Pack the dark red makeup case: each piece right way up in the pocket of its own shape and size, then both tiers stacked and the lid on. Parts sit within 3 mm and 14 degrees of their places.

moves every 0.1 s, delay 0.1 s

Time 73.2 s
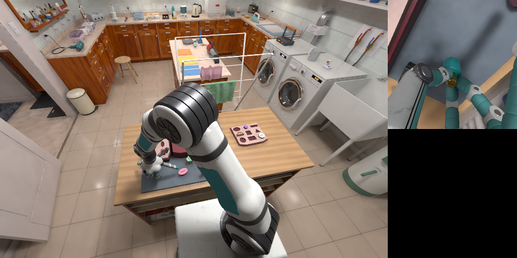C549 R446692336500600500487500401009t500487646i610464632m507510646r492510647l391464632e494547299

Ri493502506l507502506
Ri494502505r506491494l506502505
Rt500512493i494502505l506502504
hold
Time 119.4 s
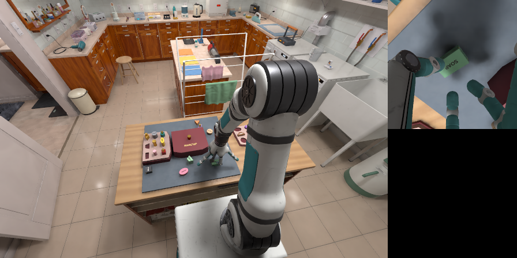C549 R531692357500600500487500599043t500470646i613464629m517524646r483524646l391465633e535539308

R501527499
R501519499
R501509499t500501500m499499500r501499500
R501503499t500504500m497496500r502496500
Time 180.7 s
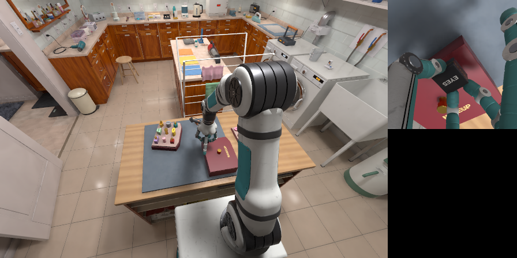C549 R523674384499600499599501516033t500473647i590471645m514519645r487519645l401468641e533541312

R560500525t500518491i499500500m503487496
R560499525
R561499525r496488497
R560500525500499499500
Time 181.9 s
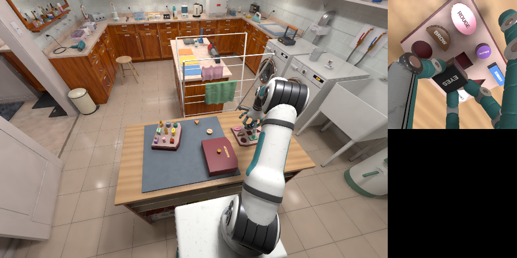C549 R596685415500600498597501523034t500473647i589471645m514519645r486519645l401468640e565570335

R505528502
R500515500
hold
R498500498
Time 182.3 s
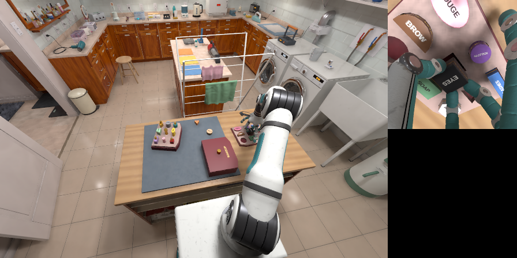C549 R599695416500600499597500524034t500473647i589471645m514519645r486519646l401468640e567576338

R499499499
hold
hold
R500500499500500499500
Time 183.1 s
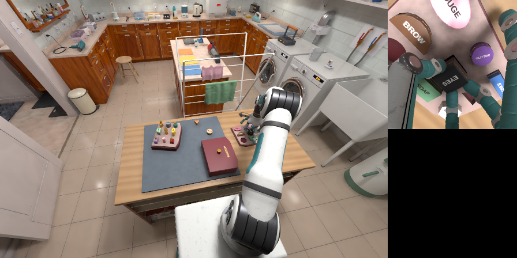C549 R599697416502600499597498524034t500473647i589471645m514519645r486519646l401468640e566576338

R499503499
R499503499
R499503499
R500504499t500520490m505487497
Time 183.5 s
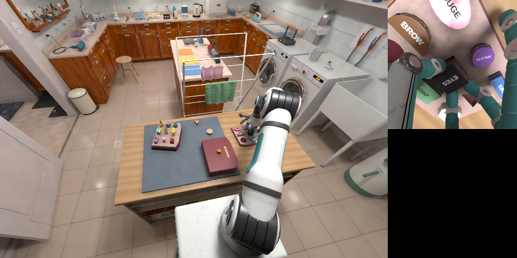C549 R599698416502600499597498524034t500473647i589471645m514519645r485519645l401468640e566577339

R500505498
hold
R500500499m501487495r499488496
hold
hold
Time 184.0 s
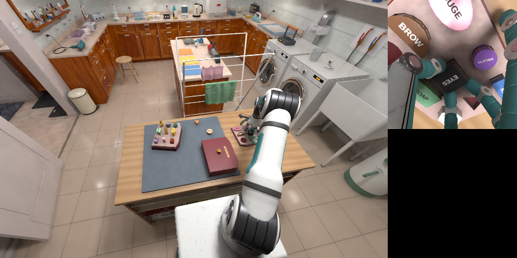C549 R599699416502600499597498524036t500473647i589471645m516519646r483519646l401468640e567578339

Rt500510495m500494498r500495498
Rt500501500m500500501r500499500
Rt500499500m501500500r499500500
Rm501500500r499500500
Rt500499500r499500500
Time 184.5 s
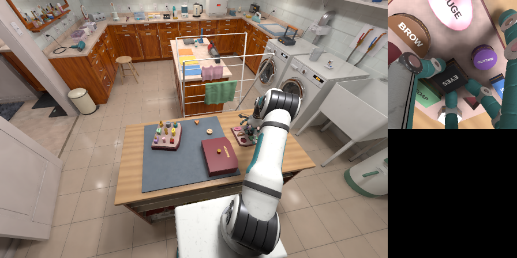C549 R599699416502600499597498524038t500471647i589471645m516521647r483520647l401468640e567578339

Rt500499500m502500500r499501500
Rt500495500i502500499m504504499r496504499l499500499
Rt500494500i512496494m505506499r496506499l494498495
Rt500493500i516495491m503506499r498505500l491497493
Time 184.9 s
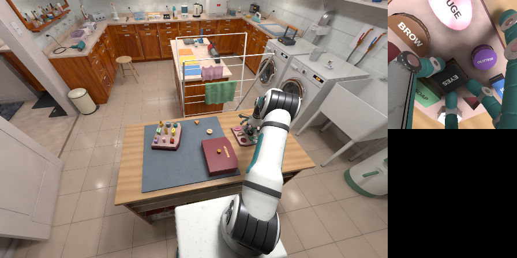C549 R599699416502600499597498524043t500469646i590471645m518523646r481522646l401468641e567578339

Ri513496492m501503500l491497493
R499496499i512496491r501501501
R499491499i510497492l493498493
R495479499501501499500t500502500i508498493m499499500l494498494
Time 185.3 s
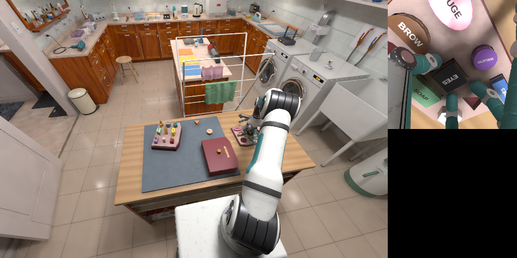C549 R599698416502600499597498524053t500464646i607465634m520527646r480527647l393465635e566577339

R487466499500503499500t500504499i503499497m498498500r502497499l496499496
R473463499500507500500t500501500i502499498m499500500r501500500l497499497
R456472499500511501500t500501500r501499500
R443484500501514501500t500506498i498501502m497496498r503496498l501500501
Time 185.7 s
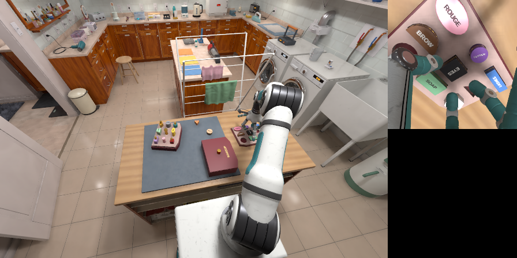C549 R591686416502600499599498516049t500466646i613463629m519526646r481526646l388464629e559567335

R437493501500515501500t500501500i500501500m500500501r499501500l499500500
R436498500500516501500t500500501
R436499500500516501500i501499499
R436499499501515501500m501501500
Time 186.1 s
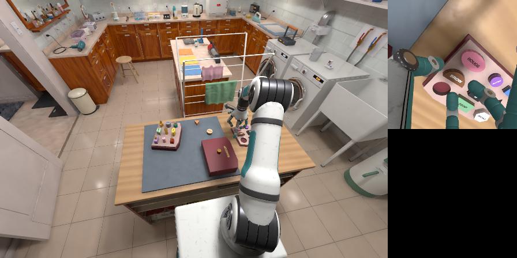C549 R564683417502600499600498493048t500468646i612464629m519526647r481526646l387464629e547562334

R436499500501515501500
R439499500500515501500
R444499499500513501500
R457499499500510501500
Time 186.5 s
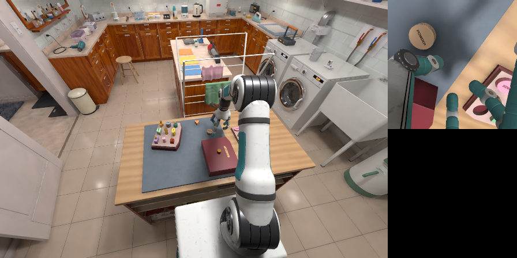C549 R537683417501600500596499471049t500468647i613463629m519526647r481526646l387464629e536561334

R475499499500506501500
R490499500500503501500
R497499500
hold
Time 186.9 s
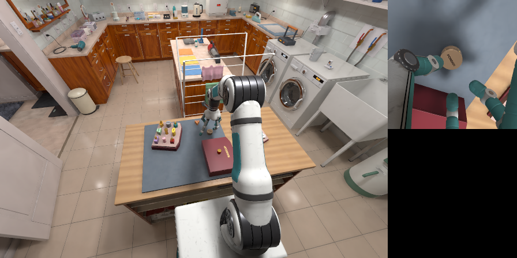C549 R527683417500600500593500464049t500468647i613463629m519526647r481526646l387464629e533561334

hold
hold
R501502499
R501506499
R501515499
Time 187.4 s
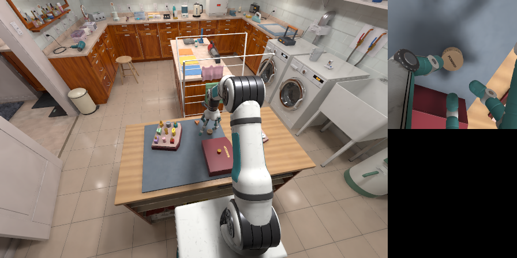C549 R527685417500600500593500464049t500468647i613463629m519526647r481526646l387464629e533562335

R501523499
R501528499
R501527500
R501519499
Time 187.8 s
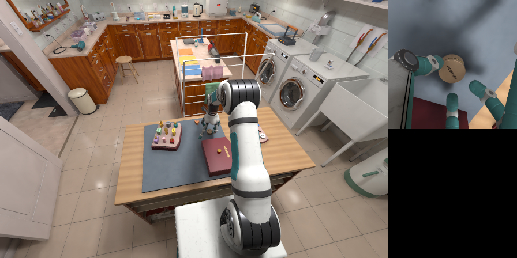C549 R527697417500600499593500464049t500468647i613463629m519526647r481526646l387464629e532568339

R501510499t500502500m499499500r501499500
Rt500506500m497496500r503496500
hold
R500499499t500506500m497496500r503496500
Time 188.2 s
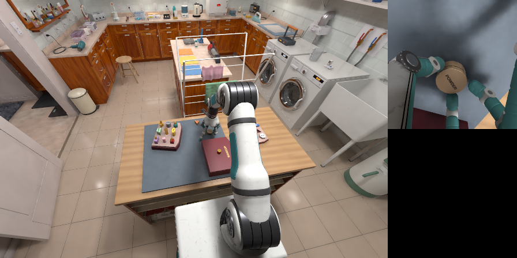C549 R527699417500600500593500464042t500472647i613463629m517524647r483524647l387464629e532569340

Rt500505500m497496500r503496500
Rt500501500m499499500r501499500
Rt500507496i499501501m496495497r504495497l502500501
Rt500513493i496502504m493491494r507490494l505501504
Rt500517491i494502505m491488493r509487493l506502505
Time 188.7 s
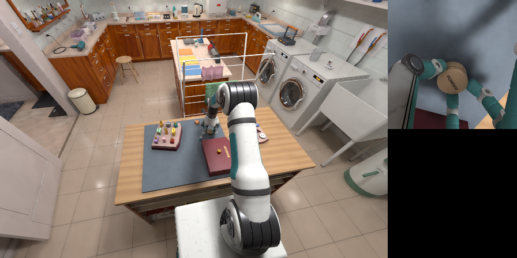C549 R527699417500600500593500464037t500475646i611464631m516522646r484522646l389464631e532569340

Ri494502505l506502505
Ri494502505l506502505
Ri494502505l506502505
Ri494502505l506502504
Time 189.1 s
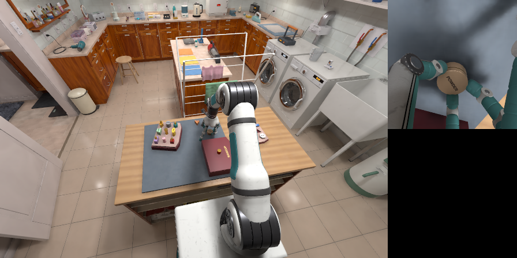C549 R527699417500600500593500464037t500475646i605466636m516522646r484522646l395466636e532569340

R501498499i494502504l506502504
R501494499i497501502l507502504
R501488499l507502504
R504476498500499500500i497501501l507502504
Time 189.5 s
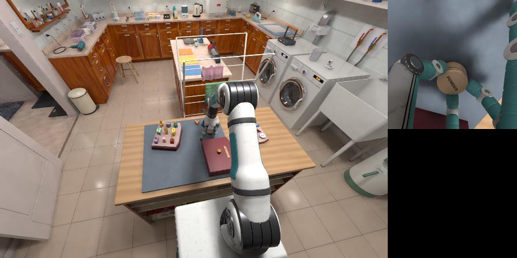C549 R527697417500600500593500464037t500475646i599468640m516522646r484522646l403469641e532568339

R509464497500496500500l506502503
R522457493500490500500t500515492i497501502l505502502
R536458488500484500500i495502503
R549466485500480500500
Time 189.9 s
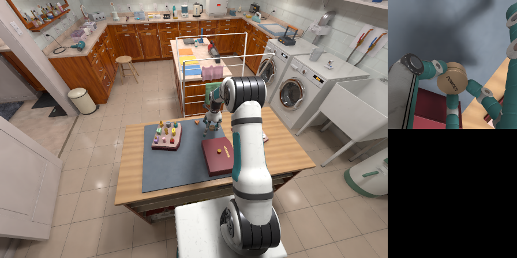C549 R533682415500600500597500474037t500475646i596469642m516522646r484522646l410471645e537558331

R555476482499477500500t500515493i497501501
R557488482499476500500i498500501
R557497482500476500500
R557504482500476500500i497501501
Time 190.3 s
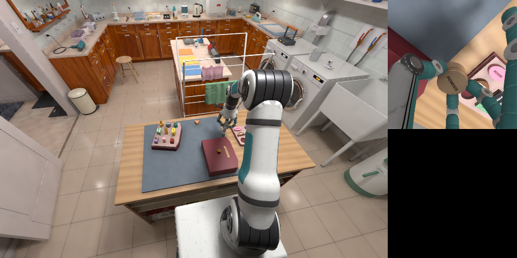C549 R556674408500600500600500508037t500475646i592470644m516522646r484522646l411471645e547552325

R556511482500476499500i499501500
R550523483499479499500
R540534486500483499500i499500500
R525538492500489499500
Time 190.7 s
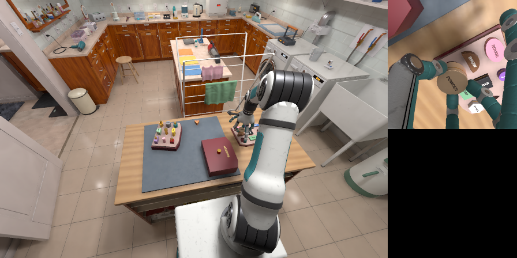C549 R580684400500600500591500542037t500475646i590471645m516522646r484522646l411471645e557555326

R512535495500495499500
R504523498500498500500
R501512498
hold
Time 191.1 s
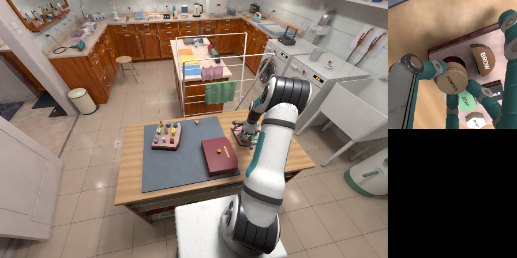C549 R584694399500600499588500547037t500475646i588471645m516522646r484522646l411471645e560561330

R499500499
hold
hold
hold
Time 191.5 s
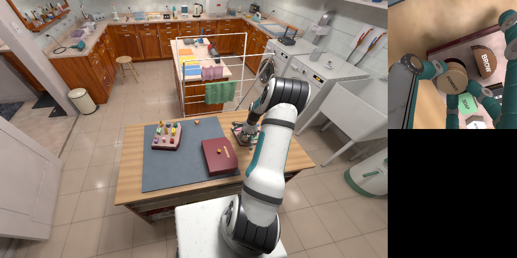C549 R584695399500600500588500547037t500475646i588471645m516522646r484522646l411471645e560561331

R500499499
hold
R499500499
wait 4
R499501498
R499503498
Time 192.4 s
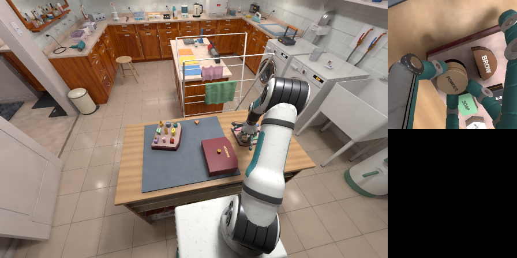C549 R583695399500600500588500547037t500475646i588471645m516522646r484522646l411471645e560561331

hold
R500501500
R500502499
R500503499
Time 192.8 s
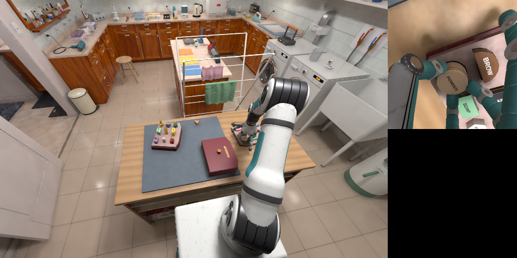C549 R583697399500600500588500547037t500475646i588471645m516522646r484522646l411471645e560562331

R500504499
R500504499
R500504499
R500502499
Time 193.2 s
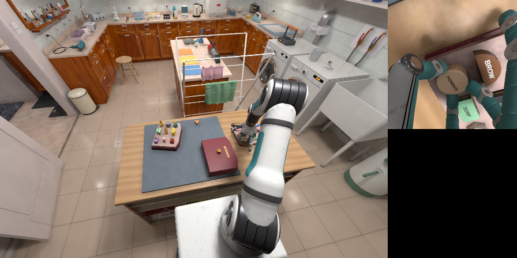C549 R583699399500600499588500547037t500475646i588471645m516522646r484522646l411471645e560563332

hold
hold
Rt500507497m496494497r505493497
Rt500499500m500499500r500499500
Rm500501500r500501500
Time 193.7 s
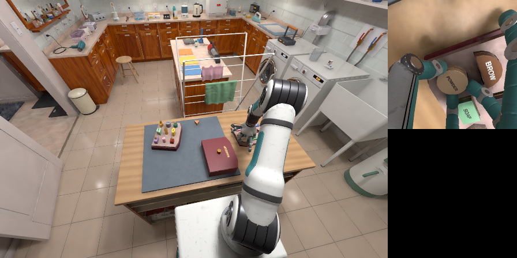C549 R583699399500600500588500547038t500474647i588471645m516522646r484522646l411471645e560563332

Rm500501500r499501500
Rt500500499m500501500
Rt500499500i502499499m501501500r499501500l498499499
Rt500495500i503499499m503504500r497504500l497499499
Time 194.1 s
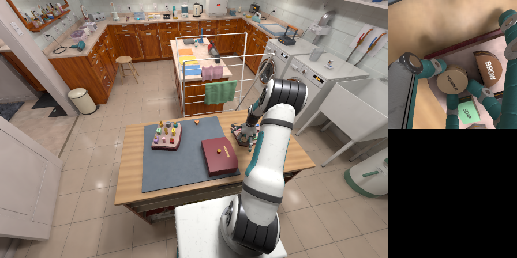C549 R583699399500600500588500547040t500473646i588471645m517523646r483524647l411471645e560563332

Rt500493500i513496493m504506500r496505500l487496493
Rt500495500i516495491r496505500l484495491
Ri515495490m502503500r498502500l485495490
R500496499i511497491l489496491
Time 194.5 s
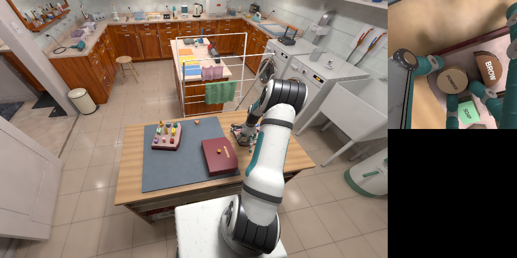C549 R583699399500600500588500547053t500466646i604466637m520528646r479528646l394466636e560563332

R500491499i508498493l495498496
R495479501t500503500m499498500r502498500l494498494
R488465505t500507500i504499497m496495500r504495500
R474463513500499500500t500510500m494492500r506493500
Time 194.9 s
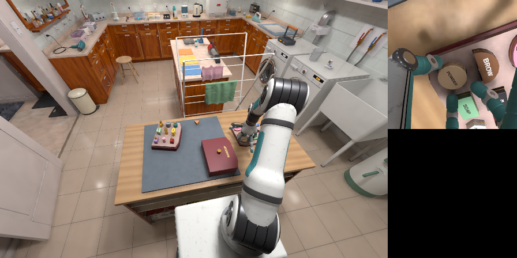C549 R582693400500600500588500547051t500468647i612464630m520528646r480527646l390464632e558559329

R458472520500497500500t500505500m494492500r504495500
R447484526500497500500t500504500m498496500r503496500
R443493529500498500500t500501500m500499500r500499500
R442499529500498500500t500506498i499500501m498497499r502496499l501500501
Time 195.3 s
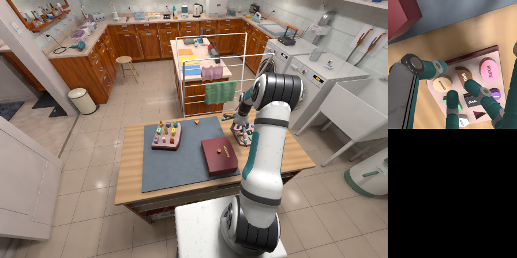C549 R563683410500600500587500550034t500476647i613464629m515520646r485521647l388464629e547558331

R442500529t500501500i499500500m499499500r501499500l499500500
R442499529501499501500t500502499m499498499r502498499l500500501
R442499529501499501500t500507497i498500502m496495497r504495497l504501504
R442499529t500499501i502499498m500500501r501499501l501500500
